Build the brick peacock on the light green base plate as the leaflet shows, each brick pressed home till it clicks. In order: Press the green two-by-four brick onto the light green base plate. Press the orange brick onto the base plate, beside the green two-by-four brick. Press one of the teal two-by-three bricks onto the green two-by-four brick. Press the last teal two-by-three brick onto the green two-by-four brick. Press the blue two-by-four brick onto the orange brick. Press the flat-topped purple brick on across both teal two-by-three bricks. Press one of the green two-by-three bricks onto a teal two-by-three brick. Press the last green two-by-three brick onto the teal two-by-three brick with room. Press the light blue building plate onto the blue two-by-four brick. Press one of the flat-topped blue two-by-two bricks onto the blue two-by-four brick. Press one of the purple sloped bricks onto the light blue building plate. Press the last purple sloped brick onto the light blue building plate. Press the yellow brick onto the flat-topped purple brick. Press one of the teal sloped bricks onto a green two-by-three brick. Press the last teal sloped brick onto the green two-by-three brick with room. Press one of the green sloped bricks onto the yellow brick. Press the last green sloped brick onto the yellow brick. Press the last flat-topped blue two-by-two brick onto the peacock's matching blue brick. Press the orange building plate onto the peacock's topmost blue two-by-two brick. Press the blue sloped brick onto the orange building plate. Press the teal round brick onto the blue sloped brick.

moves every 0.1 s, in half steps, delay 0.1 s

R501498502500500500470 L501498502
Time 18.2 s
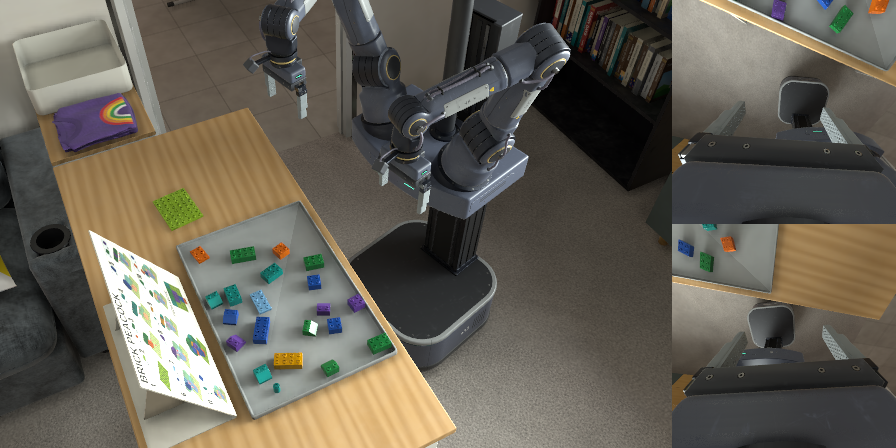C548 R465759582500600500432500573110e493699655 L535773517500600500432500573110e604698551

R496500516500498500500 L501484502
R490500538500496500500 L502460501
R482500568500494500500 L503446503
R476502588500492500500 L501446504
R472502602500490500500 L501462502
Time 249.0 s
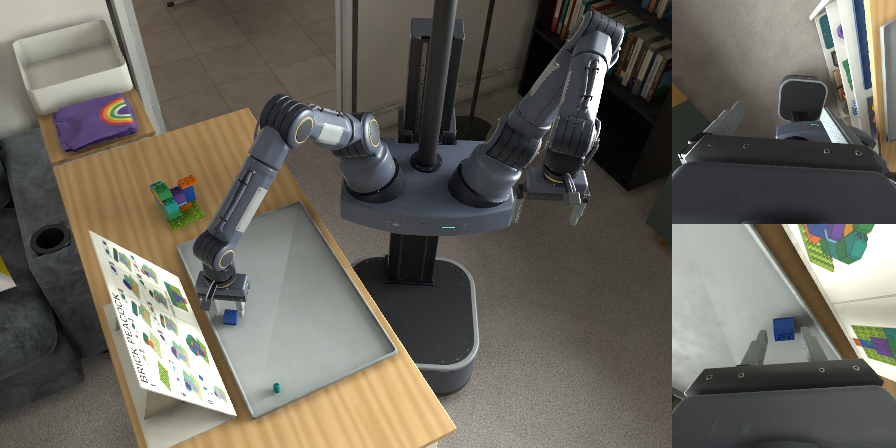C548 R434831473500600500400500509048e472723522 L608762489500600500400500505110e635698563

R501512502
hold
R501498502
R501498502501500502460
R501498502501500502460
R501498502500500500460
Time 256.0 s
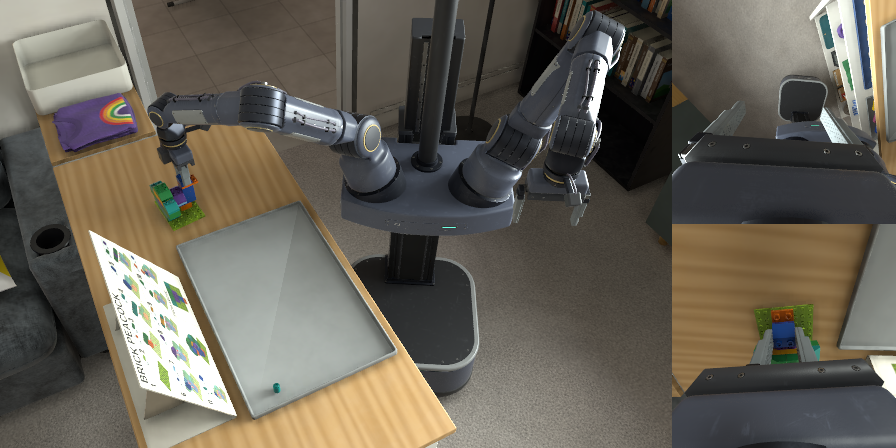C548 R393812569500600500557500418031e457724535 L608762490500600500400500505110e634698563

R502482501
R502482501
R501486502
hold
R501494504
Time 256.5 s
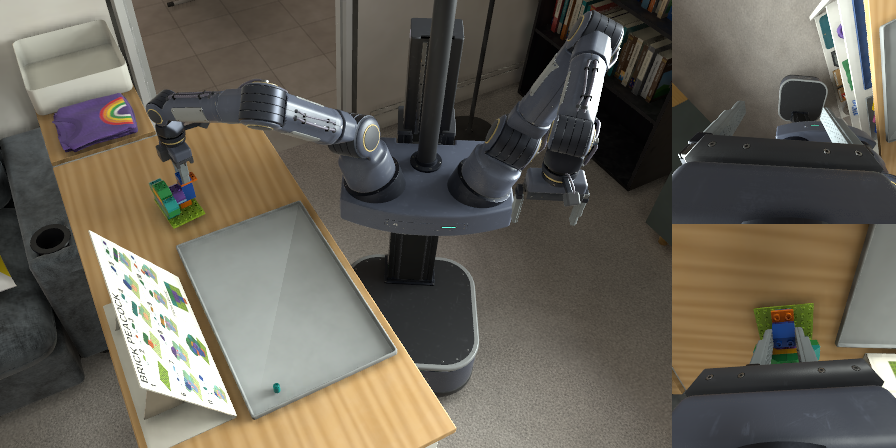C548 R393809568500600500557500418031e458722536 L608762489500600500400500505110e634698563

hold
hold
R502498501
R502500501
R502506501
R502512501
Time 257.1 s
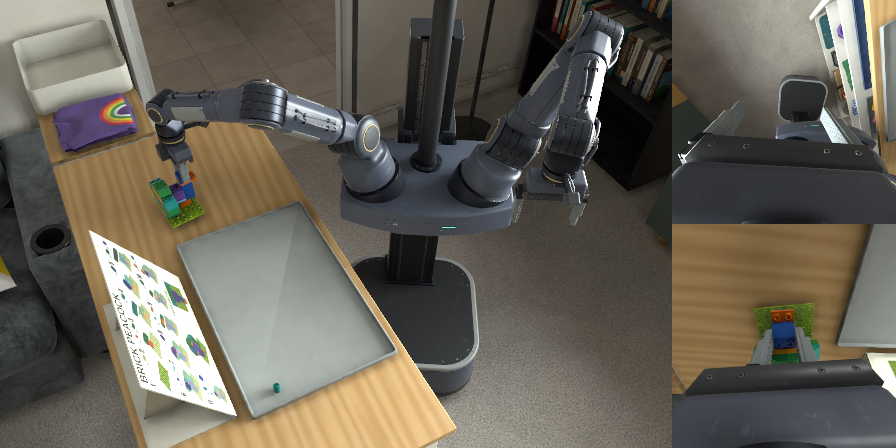C548 R393809569500600500557500418031e458722536 L608762489500600500400500505110e634698563

R501510502
R501508502
R502508501
R502508501
R502512501
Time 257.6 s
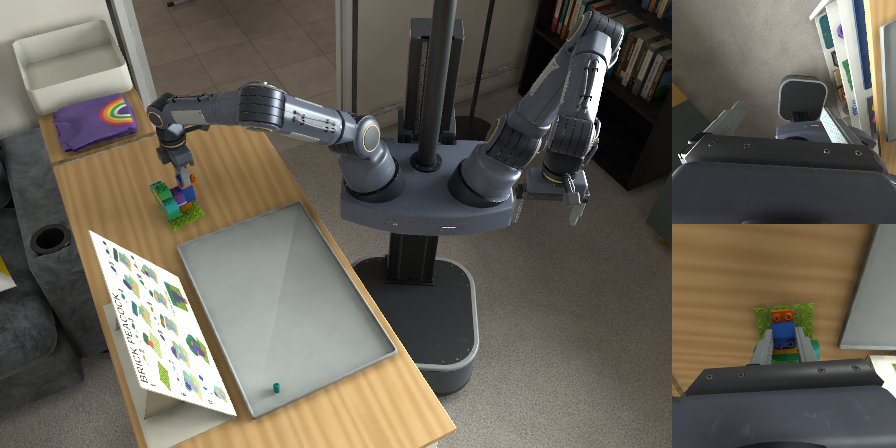C548 R393812569500600500557500418031e457723535 L608762490500600500400500505110e634698563

R502516501
hold
hold
R502508499
R502502499499500498512
R502500501
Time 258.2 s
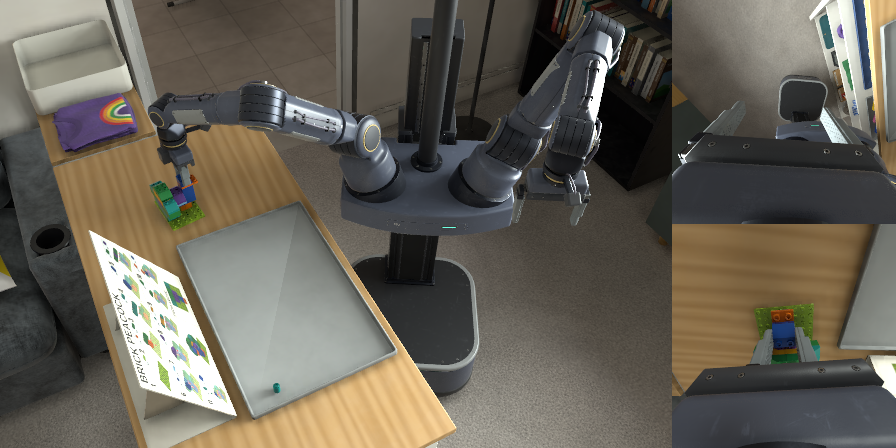C548 R393812569500600500557500418031e457723535 L608762490500600500400500505110e634698563

R502500501500500500500
hold
hold
hold
R503476497500498500490
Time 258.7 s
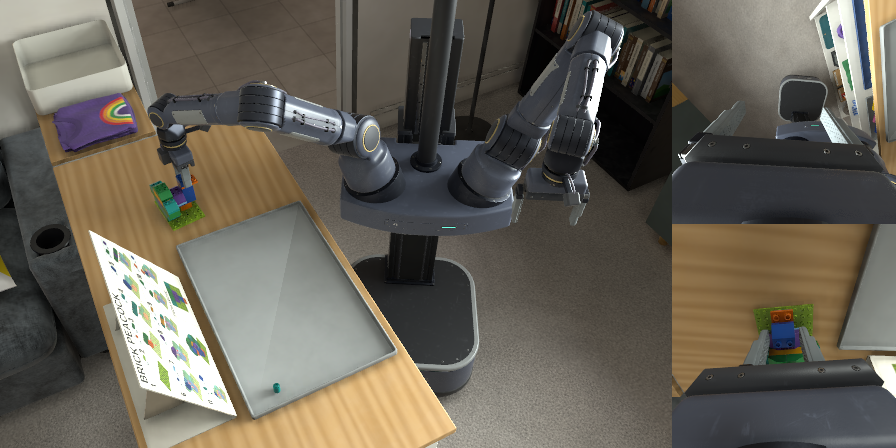C548 R393812568500600500557500418043e457723535 L608762489500600500400500505110e634698563

R507456490500496500500
R518460470500486500500
R528478448500478500500e543478483
R539492428500470500500e551482477
R544498414500464500500
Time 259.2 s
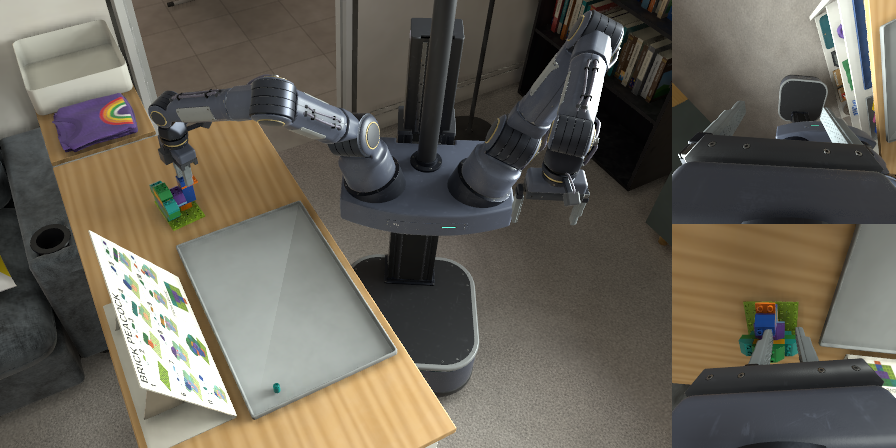C548 R399805558500600500569500428033e467717533 L608762490500600500400500505110e634698563

R548502409500460500500
R547504411500462500500
R549504411500462500500
R548504407499462498500
R548506409499462498500
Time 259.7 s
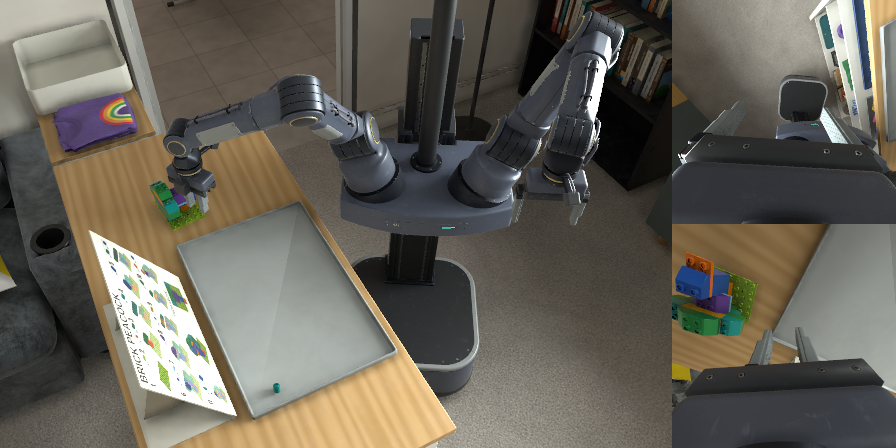C548 R413806530500600501592500460033e482713528 L608762489500600500400500505110e634698563

R546506409498462501500
R548508409498462501500
R548508409500460500500
R547510411500462500500
R546510409500462500500
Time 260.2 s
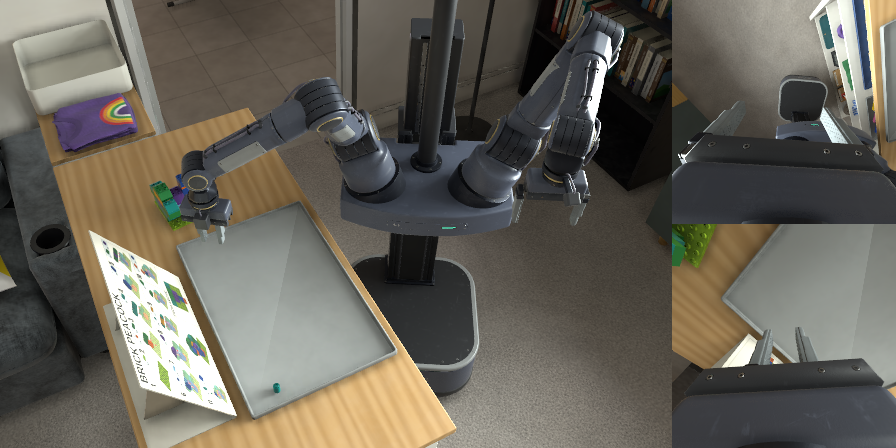C548 R425808508500600500600500492033e492713524 L608762490500600500400500505110e634698563

R544510410499462498500e526516474
R546512409498462499500e525518472
R547514411498462501500
R548514409500460500500
R546516409500462500500
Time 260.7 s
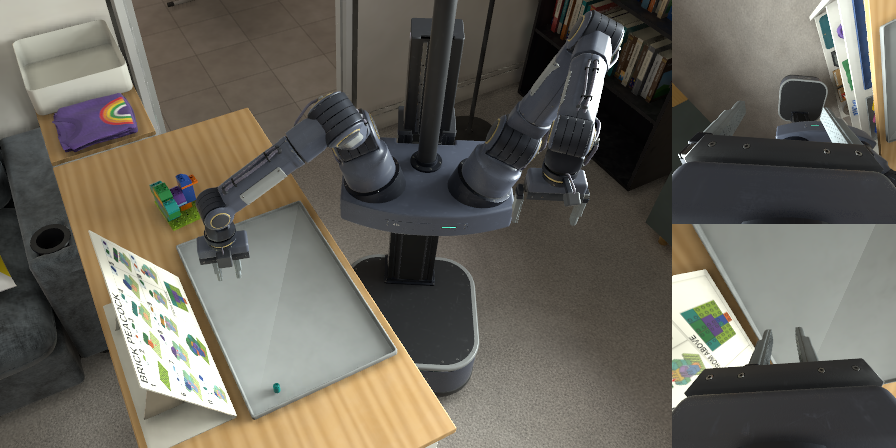C548 R439813481500600501595500531033e499718517 L608762489500600500400500505110e635698563

R544516410498462501500
R546518409498462499500
R548518409499462498500
R546520409500462500500
R546520407498462501500
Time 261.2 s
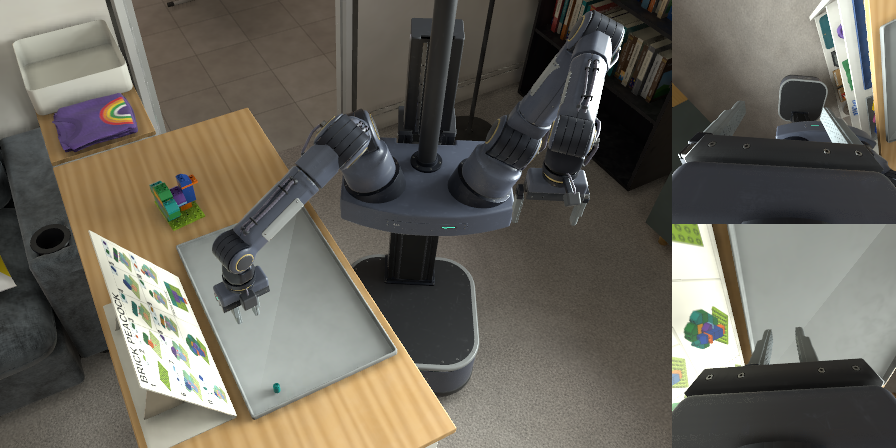C548 R450817458500600501580500560033e501728509 L608762490500600500400500505110e635698563

R546522409498462501500
R547522411498462501500
R543522412500462500500
R542522415499464498500
R534520432498472499500
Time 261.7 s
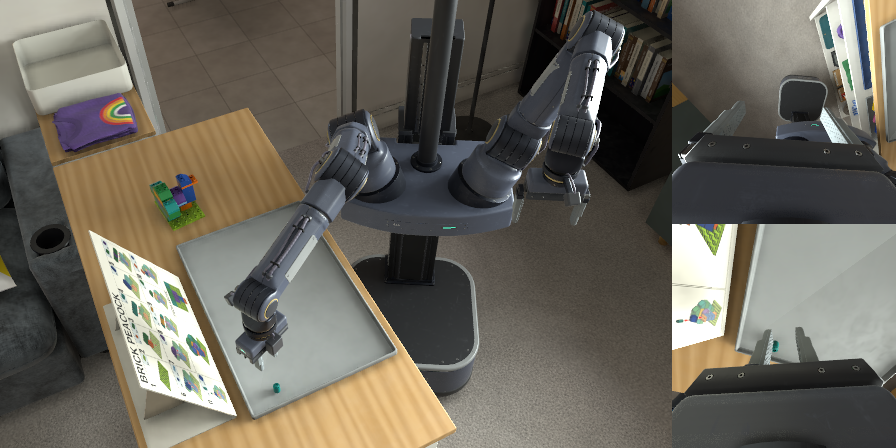C548 R464824432500600501552499585033e500744499 L608762489500600500400500505110e635698563

R524512453498480501500
R514504477498490501500
hold
R500498500
hold
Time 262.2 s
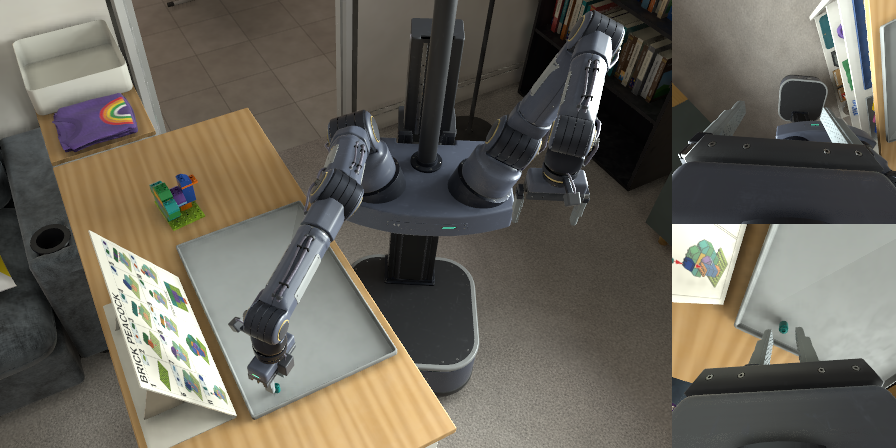C548 R466826427500600500547500588033e498751497 L608762490500600500400500505110e635698563

hold
R501514502500498500500
R501528504500496500500
R501532504
R501524502500498500500
R501514502
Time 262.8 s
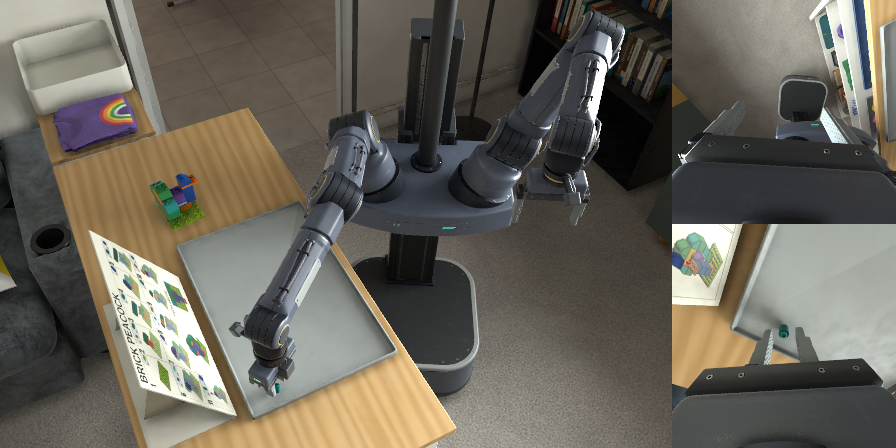C548 R466831427500600500545500589033e498753496 L608762489500600500400500505110e635698563

hold
hold
R501498502500500500468
hold
hold
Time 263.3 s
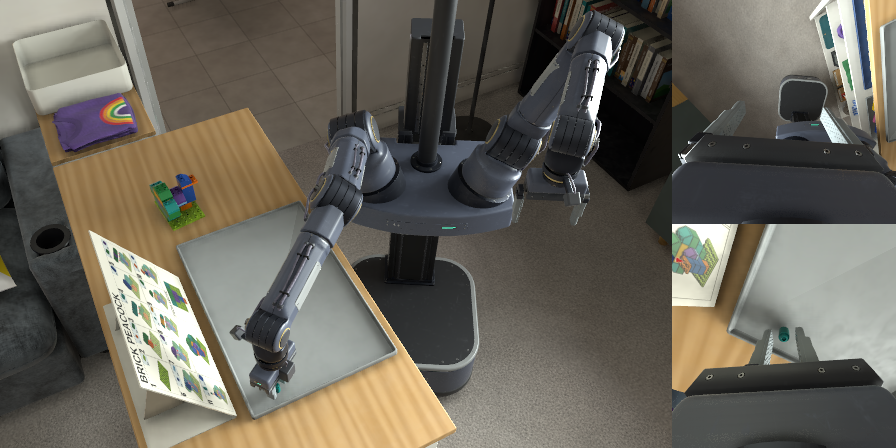C548 R466833427500600500545500589033e498754496 L608762490500600500400500505110e635698563

hold
hold
hold
hold
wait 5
R499474504
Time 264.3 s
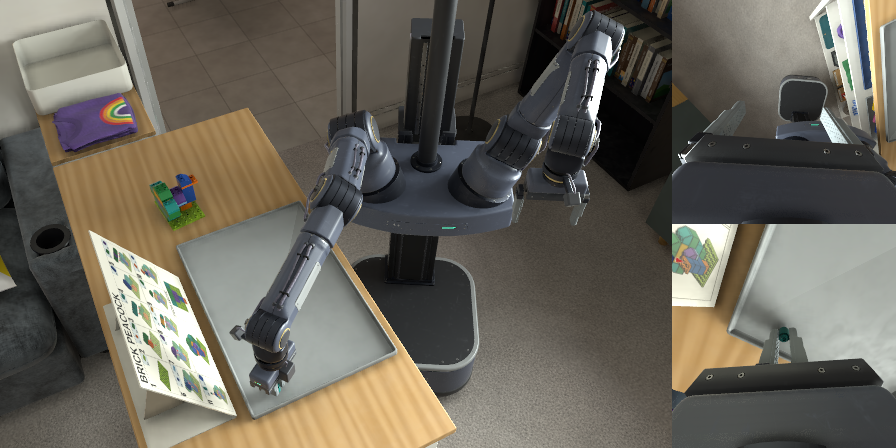C548 R466833427500600500545500589014e498754496 L608762489500600500400500505110e635698563

R496450509500498500500e506478507
R488442529498494501500
R476454553500490500500
R462462576500484500500
R452468593500480500500
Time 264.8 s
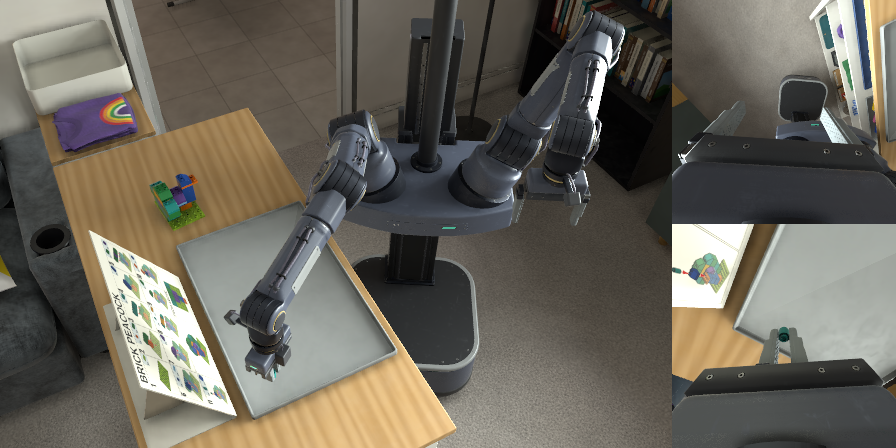C548 R461821437500600499538501593014e500739502 L608762489500600500400500505110e635698563

R452472599502478499500
R449472604502478499500
R449474604500478500500
R449474603500478500500e481446549
R450476600502478501500
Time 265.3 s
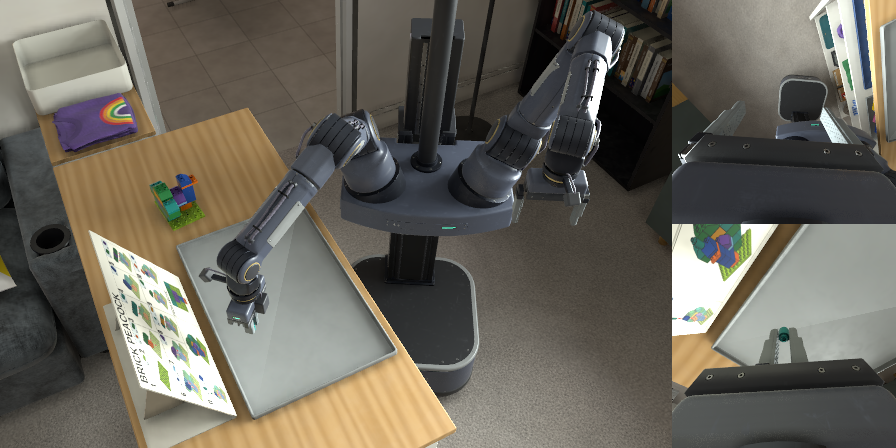C548 R448814461500600499520501598014e496721515 L608762490500600500400500505110e635698563

R450478600502478501500
R449478603500478500500
R449480603500478500500
R449482603500478500500
R447482603500478500500
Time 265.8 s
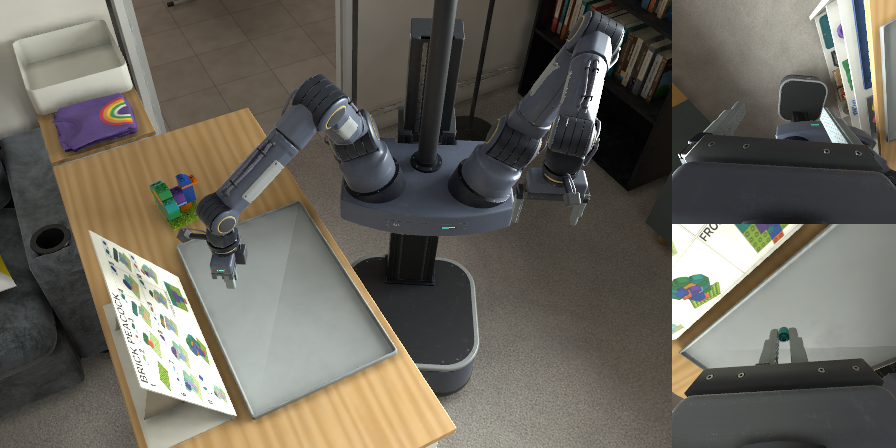C548 R433809491500600499497501600014e487710531 L608762490500600500400500505110e635698563

R450482600502478499500
R452484599502478501500
R449486604501478502500
R449488604500478500500
R449488604500478500500
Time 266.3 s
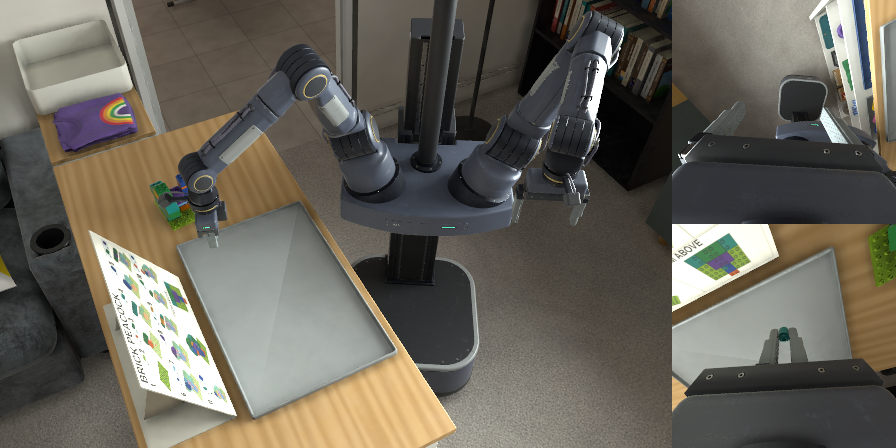C548 R419805517500600500477500597014e478704547 L608762490500600500400500505110e634698563

R449490604500478500500
R450492600500478500500e476500526
R448492601501478502500
R449492603501478502500
R449494604500478500500
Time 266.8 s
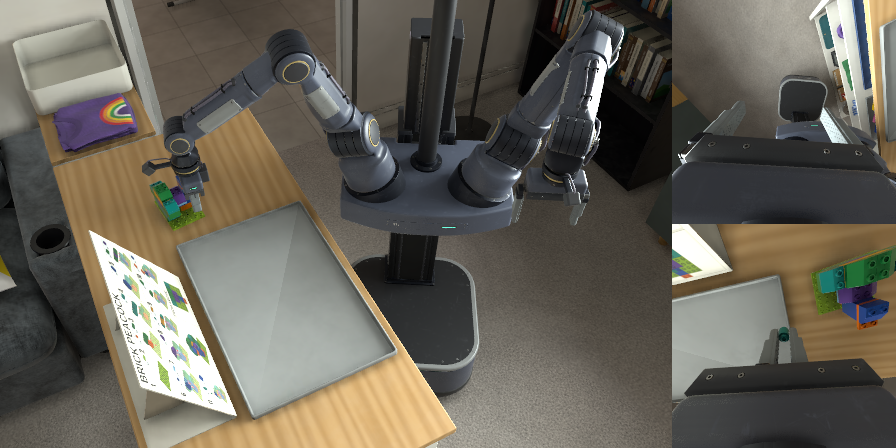C548 R404803545500600500457500591014e471704555 L608762489500600500400500505110e634698563

R452496599500478500500
R454498593502480501500
R465502573502484501500
R478506546500488500500
R490504524
